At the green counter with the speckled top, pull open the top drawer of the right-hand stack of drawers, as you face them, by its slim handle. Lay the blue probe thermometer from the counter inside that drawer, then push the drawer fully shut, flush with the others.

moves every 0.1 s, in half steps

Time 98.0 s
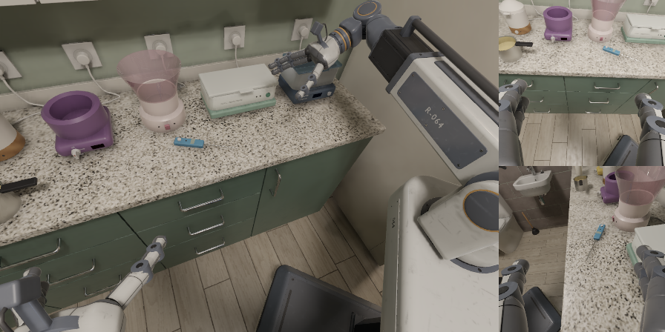C554 R539590389423552463463511592126t500425646i512574647m488574647e591560387 L464583267474560576594497534126t500575645i512426647m488426647e504551218

R502498499t500501500i500499500m500499500 L502498499t500499500i500501500m500501500
R499500498t500509500i500491500m500491500 L500500500499502503500t500491500i500509500m500509500
R494502496502502499500t500512500i500488500m500488500 L500504500498506505500t500488500i500512500m500512500
R486506494504504498500t500511500i500489500m500489500 L499510503498512510500t500489500i500511500m500511500
R482510491503506496500t500508499i500490499m500490499 L498514505498518514500t500491500i500511500m500511500
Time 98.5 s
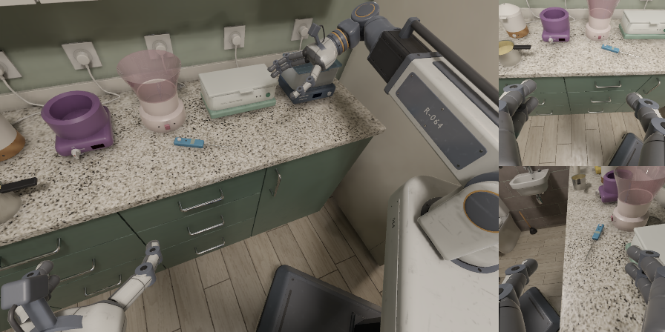C554 R537592388423553465465510593107t500437646i512561647m488561647e590561386 L464584268476559577596502529108t500563646i512438647m488438647e503552218

R476514488503506496500t500507500i500489500m500489500 L500520509497522517500t500493500i500511500m500511500
R469518487504508495500t500506500i500489500m500489500 L505524509495524521500t500494500i500511500m500511500
R463522485506510495500t500506500i500488500m500488500 L508528512495524521500t500494500i500511500m500511500
R461524484508512494500t500507500i500489500m500489500 L510530515495526521500t500494500i500511500m500511500
R460526482508512494500t500507500i500489500m500489500 L509534518496526522500t500493500i500511500m500511500
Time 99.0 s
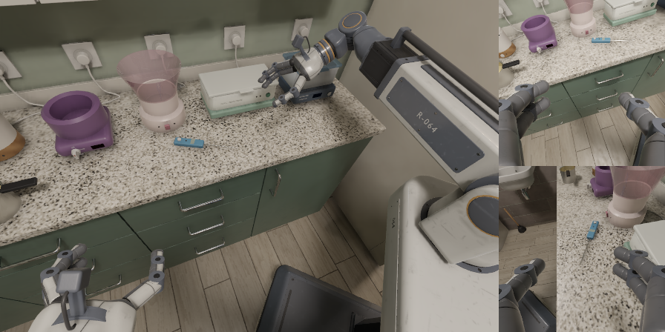C554 R527598385423559474473507596081t500447646i512545647m488545647e583563378 L465592271482559579598521507082t500554646i512454647m488454647e501558219

R457526482508512494500t500508500i500488500m500488500 L508538521496526522500t500492500i500511500m500511500
R457526482508512494500t500509500i500495500m500495500 L508540525495526521500t500491500i500512500m500512500
R458526483508512494500t500509500i500495500m500495500 L509542527495526521500t500491500i500505500m500505500
R458526483506512495500t500509500i500497500m500497500 L511544530496526522500t500491500i500505500m500505500
R457526482506512495500t500509500 L512548532496526522500t500491500i500504500m500504500
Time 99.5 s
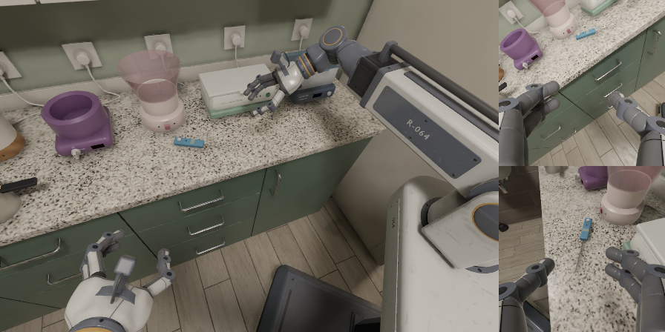C554 R516606382424564486484502599060t500459646i512536647m488536647e574566368 L468603278489559580590539483059t500541646i512465647m488465647e499566224

R457526482507512492500t500502499i500497499m500497499 L513550534495526521500t500500499i500502500m500502500
R457526482507512492500t500506499i500493499m500493499 L515554537495526521500t500496499i500506499m500506499
R458526483508512494500t500502500i500498500m500498500 L516558541496526522500t500496500i500501500m500501500
R458526483508512494500t500508499i500495499m500495499 L518562545496526522500t500495500
R457526482508512494500t500501500i500503500m500503500 L520564548494524523500t500495500i500499500m500499500
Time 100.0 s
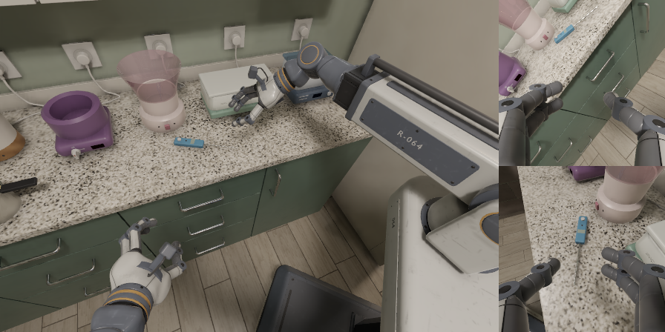C554 R504613378428570498494496600048t500466645i512531646m488531646e564570359 L472619289497561580574555461049t500535646i512469647m488469647e498577233

R455528482506512495500 L521568550493524522500t500496499i500503499m500503499
R458528483506512495500i500504501m500504501 L522570552495526521500t500498500i500500499m500500499
R458526483508512494500 L522572556495526521500i500499500m500499500
R457526482508512494500 L523574558495524521500
R457526482508512494500 L523574558497522520500
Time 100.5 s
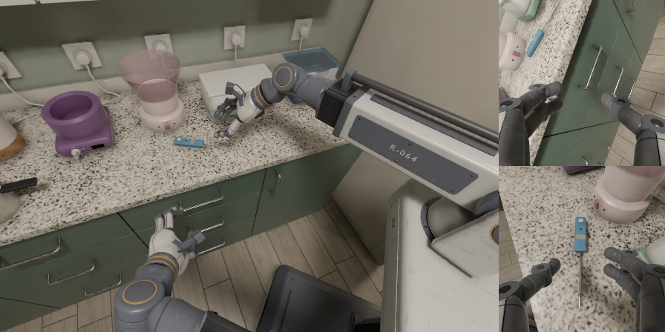C554 R494620374432573509503491600053t500465645i512535647m488535647e553574350 L477636302502564577555564446047t500533645i512469646m488469646e498591246

R461524484506510495500 L523572558497522520500
R463522485506510495500 L523570558496520518500
R469518489504508495500 L523566553495518516500
R476514488504506495500 L521562550497518515500
R482510491503504496500 L518550540497514513500
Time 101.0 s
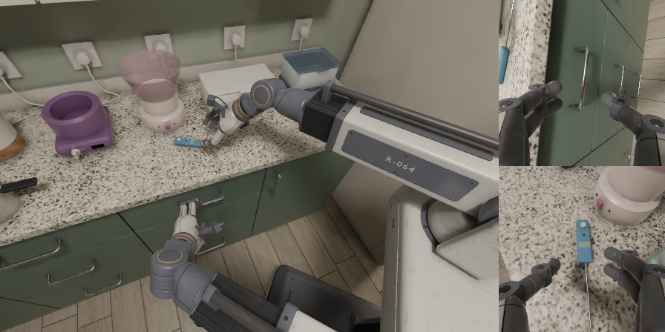C554 R484627371437576518511485598053t500465645i512535647m488535647e543578344 L483657318506567574531569435047t500533645i512468646m488468646e499605260

R487506493502504499500 L513534529499510507500
R494502496502502499500 L508518516
L503506505499502503500
hold
L502496499500500500500
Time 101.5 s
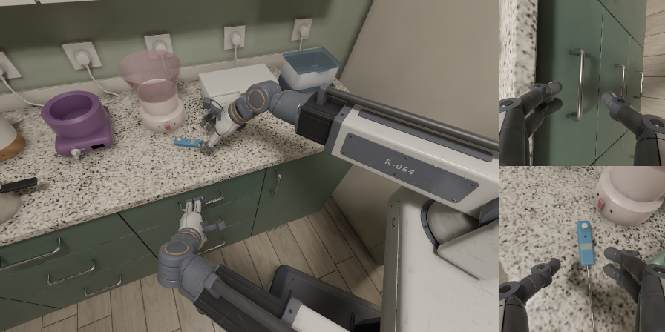C554 R483628371438576520512484598053t500465645i512535647m488535647e541578343 L484661321507568573527569433047t500533645i512468646m488468646e499609264

hold
hold
L501496497
R502496499
L501496497
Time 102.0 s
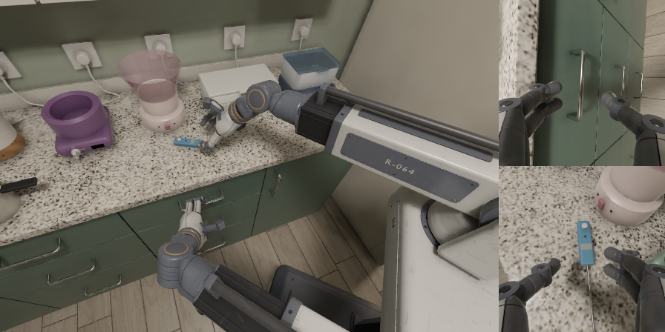C554 R483628371438576520512484598053t500465645i512535647m488535647e541578343 L484660321507568573528569433047t500533645i512468646m488468646e499609264

R502496499 L502496499
R502496499
hold
R500498500t500505501i500495500m500495500 L500500500t500495500i500505500m500505500
R494502501 L498506505i500503500m500503500
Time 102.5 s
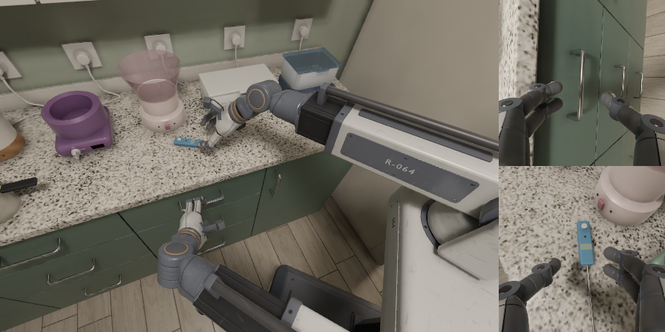C554 R483627371438576520512484598052t500466645i512534647m488534647e541578343 L484660321507568573528569433046t500532645i512469646m488469646e499609264

R485508505500502500500t500505500i500495500m500495500 L495516516t500495499i500504499m500504499
R471514510 L491528527t500497500i500503500m500503500
R464522514t500508498i500493499m500493499 L489538535t500495500i500505500m500505500
R463528515t500501500i500498500m500498500 L489542539
R468532512t500499500 L490540539t500496500i500504500m500504500
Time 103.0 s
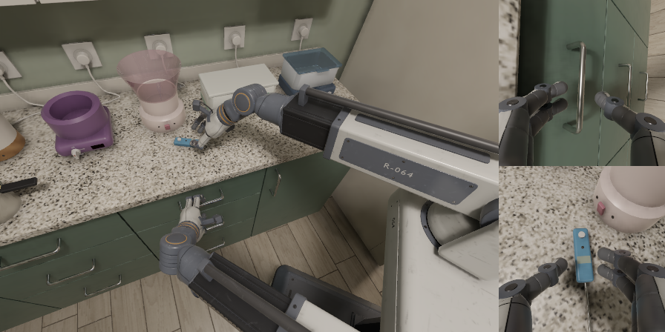C554 R474633374438576520513484598036t500474645i512527646m488527646e533582346 L481669329507568573528569433031t500524645i512476646m488476646e496616270

R477530507i500502500m500502500 L497532533t500497500
R488526504 L500526527t500491498i500506499m500506499
R495520503 L501518520t500498500i500502500m500502500
R496516502 L501512515t500493498i500506499m500506499
L502504508t500504501i500499501m500499501
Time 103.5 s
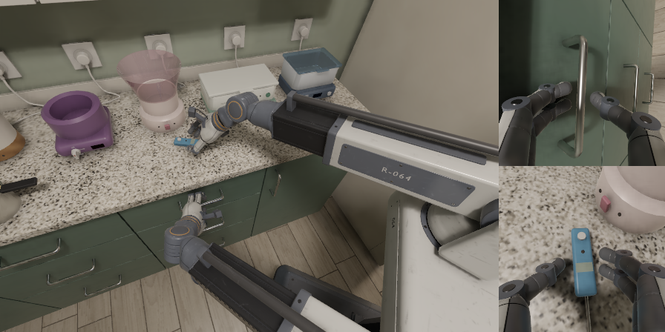C554 R471640375438576520513484598041t500471645i512529646m488529646e529588348 L481675335507568573528569433022t500519645i512480646m488480646e495622277

hold
hold
hold
R502498499i500499500m500499500 L502498499t500500501i500501500m500501500
R502500499500502500500t500502500 Lt500496500i500505500m500505500
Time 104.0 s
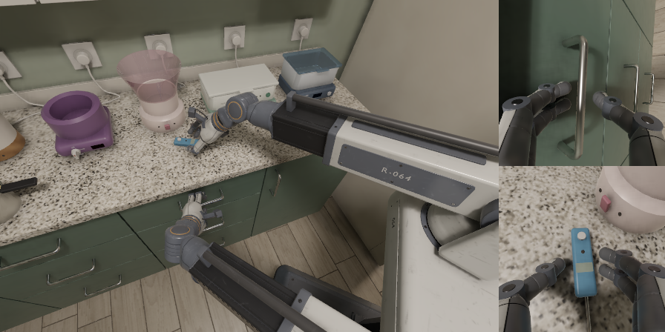C554 R471640375438576520513484598041t500471645i512528646m488528646e529589348 L481676336507568573528569433026t500522646i512479647m488479647e495623277

R499502498t500507499i500495499m500495499 Lt500495500
R497504499t500502500i500498500m500498500 Lt500494500i500505500m500505500
R500506500t500507498i500493499m500493499 Lt500495500i500505500m500505500
R502508499t500502500i500499500m500499500 Lt500495500i500505500m500505500
R502508499t500499501 Lt500495500i500505500m500505500
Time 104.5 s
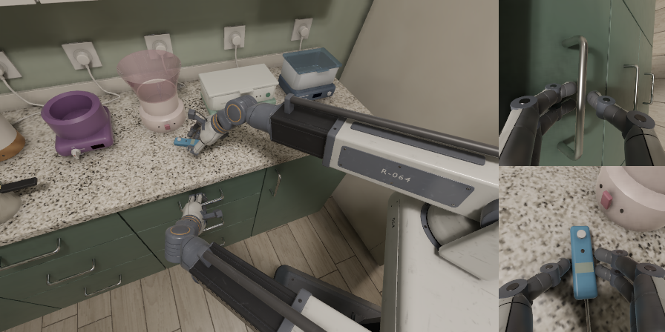C554 R471642375438576521514484598029t500477644i512524646m488524646e529590348 L481676336507568573528569433010t500514646i512487647m488487647e495623277

R502510499i500502501m500502501 Lt500495500i500506500m500506500
R502496499t500496502 Lt500495500i500506500m500506500
Rt500495502m500502501 Lt500495500i500501500m500506500
Rt500495501 Lt500495500i500500499m500505500
Lt500498499i500505498m500502499
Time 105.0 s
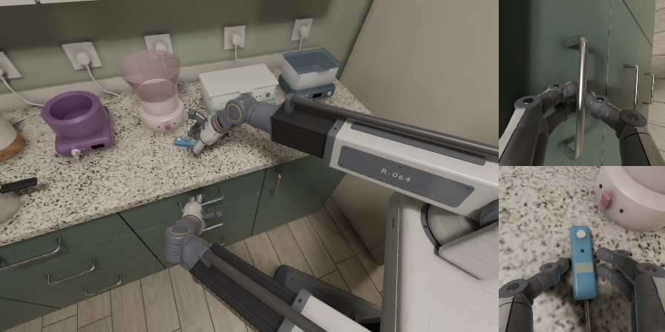C554 R471642376438576521513484598034t500475645i512526647m488526647e529590348 L481676336507568573528569433000t500508646i512488647m488494647e495623277

R501500497 Li500506498
Lt500497498i500508498m500502499
Rt500503501i500494500m500494500 Lt500493497i500510497m500504498
R504498498t500504501 Lt500488494i500513495m500508496
L500498496t500485493i500515494m500510496
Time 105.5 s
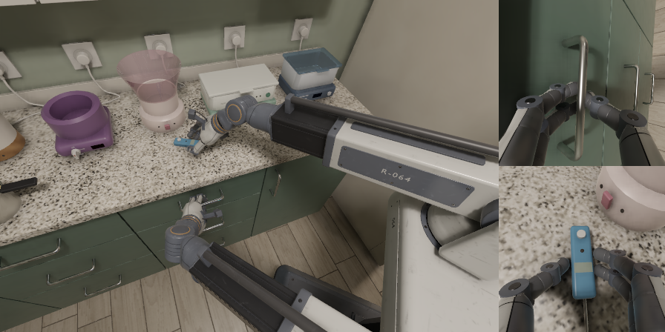C554 R471642375438576520513485598028t500477646i512521647m488521647e529590348 L481676336507568573528569433000t500507645i512490647m488497645e495623277

Rt500506500i500494500m500494500 L505496484m500509496
R502498499t500506500i500494500m500494500 L513496469t500487494i500515494
Rt500502500m500499500 L523494448i500516493
Rt500501499i500494499 L530494431
Ri500497500 L534494417m500509496
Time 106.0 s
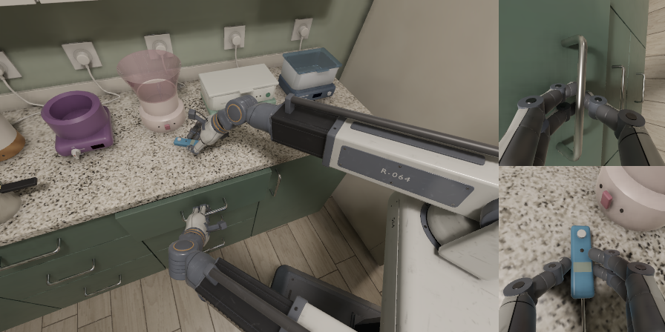C554 R471642375438576521513484598022t500478646i512515647m488520647e529590348 L486676325507568573528569434000t500505645i512491648m488497645e499623270

Rt500509497i500495498m500493498 L538494411
Rt500515495i500492497m500488497 L539494408
Rt500519493i500489495m500485495 L539494408
Ri500487495 L539496408
R502496499 L539494408
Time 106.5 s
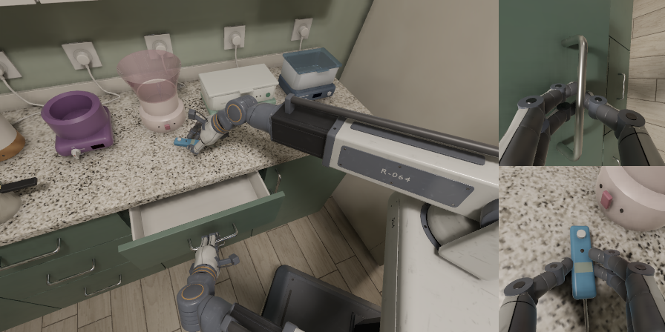C554 R471642375438576521513484598020t500481645i512516647m488520647e529590348 L494676305507567574528570434000t500505645i512491648m488497645e508621250

R502488499t500516494i500486494 L539494408
R501476497 L538496411
R501460493t500511496i500490496m500488496 L534496417
R503452485501498502500 L531494428
R507454470501492502500 L523496448
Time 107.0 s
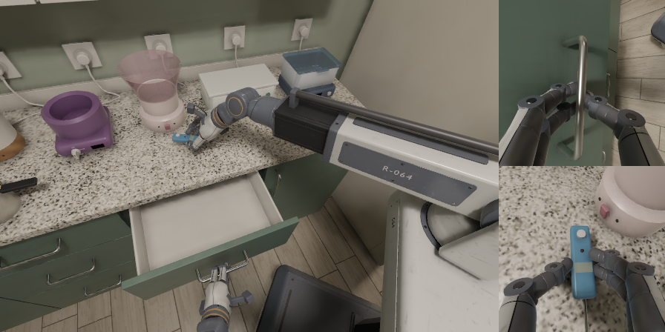C554 R472634373438576520512484598020t500481645i512516647m488520647e530585347 L503676283507567574528570434000t500505645i512491648m488498645e517619233

R509460453500486500500 L516496465
R510472436500482500500
R511480429500482500500 L503496492
R511484429500480500500
R510484432500480500500
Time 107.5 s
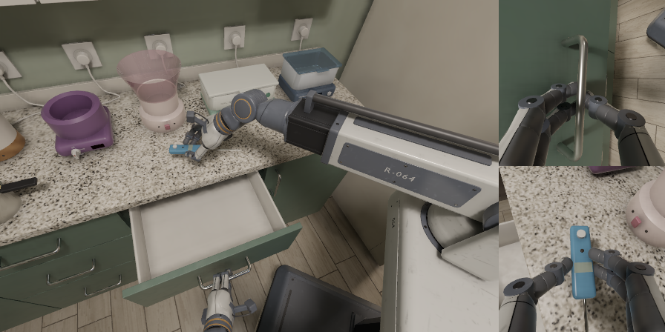C554 R474629358436576511498484599020t500481645i512516647m488520647e534580338 L504676280507567573528569434000t500505645i512492647m488498645e519619230

R510486441500484500500
R510490450500488500500
R506492463498490501500
R504492478498492501500
R503494489
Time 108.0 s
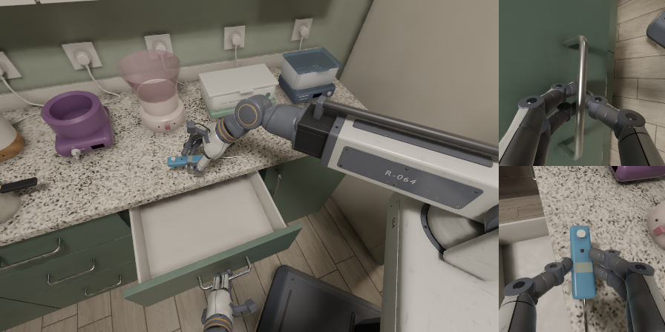C554 R475627347435576504487484598020t500481645i512516647m488520647e537578332 L504676280507568573528569434000t500505645i512492647m488498645e519619230

hold
hold
R501498497
R506502481500498500500
R512510462500494500500
R518522435500490500500
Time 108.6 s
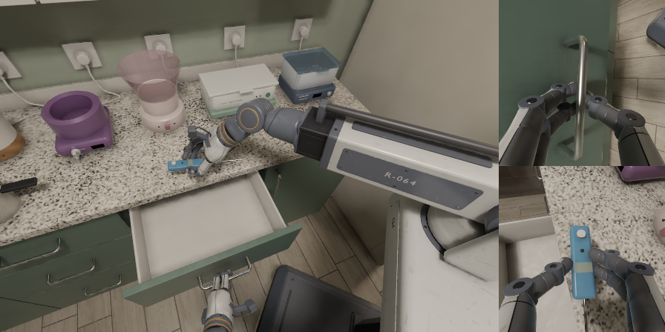C554 R476628343435576502485484598020t500481645i512516647m488520647e538579329 L504676280507568573528569434000t500505645i512492647m488498645e519619230

R521536418500488500500
R514554412500486500500t500511497i500489495
R507572418500484500500
R512586431500484500500
R521594444500486500500t500514495i500488495m500488496
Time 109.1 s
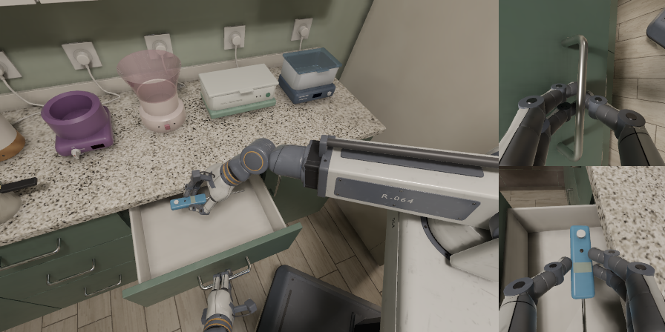C554 R479642324435576495474484595020t500480646i512515647m488519647e541591317 L504676280507568573528569434000t500505645i512492647m488498645e519619230

R527602466500488500500t500516495m500487496
R527606486500490500500t500517493i500486494m500486495
R515610503500492500500
R502610513499494498500t500517494
R497606515499496498500t500516494
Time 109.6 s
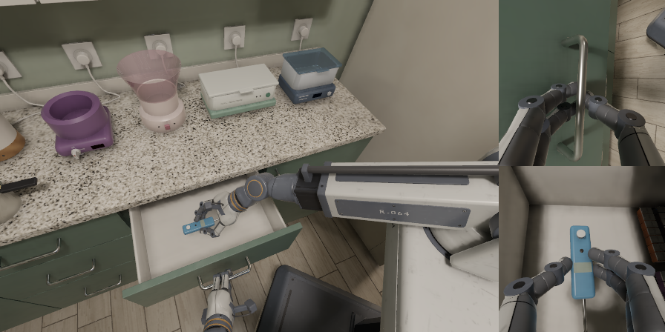C554 R483673319436576489465484592020t500480646i512515647m488519647e543614317 L504676280507568573528569434000t500505645i512492647m488498645e519619230

R497598513502496499500
R500574509
R502550504
R502524499 Lt500488494i500516493
R502506499t500512497i500489496m500490497
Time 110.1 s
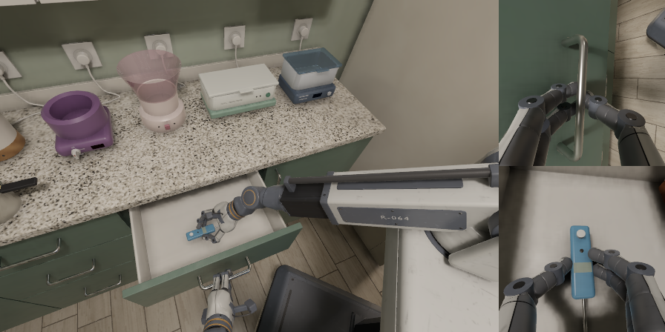C554 R482691321436576488463484592020t500480646i512515647m488519647e540629320 L504676280507568573528569434000t500505645i512492647m488498645e519619230

hold
hold
Rt500512496
R499502498
R499506498
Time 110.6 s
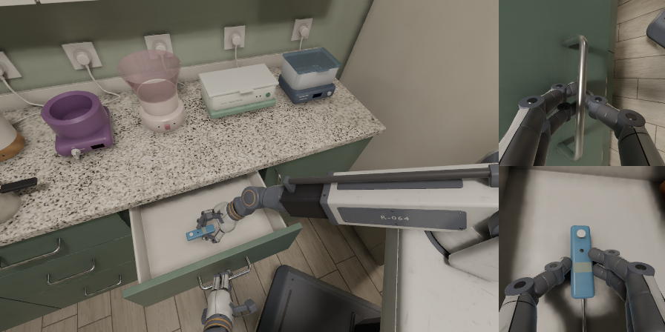C554 R482691321436576488463484592020t500480647i512516647m488519647e540629320 L504676280507568573528569434000t500505645i512492647m488498645e519619230

R502508499
R502508499
R502498499 L502498499
Rt500513495i500488495m500488496
hold
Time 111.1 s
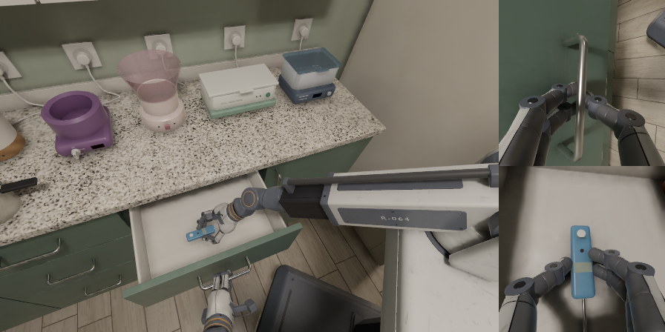C554 R482692321436576488463484592020t500480646i512516647m488519647e540630320 L504676281507568573528569434000t500505645i512493647m488498645e519619230

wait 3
Rm500489496
R502496499t500506498i500494498m500495498
Rt500499500i500501500m500501500
R500494500t500498500i500502500m500502500
Rt500497500i500503500m500503500
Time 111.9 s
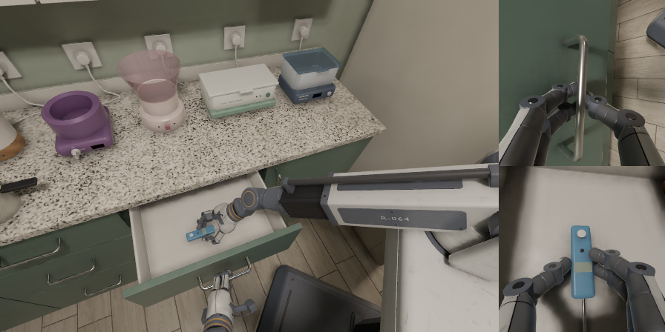C554 R482692320436576488463484592022t500479646i512516647m488521647e540630320 L504676281507568573528569434000t500505645i512493647m488498645e519619230

Rt500496500i500505500m500503500
R502494499t500493500i500510500m500508500
R502480499t500492500i500512500
R501460497t500494499
R496432493498498501500
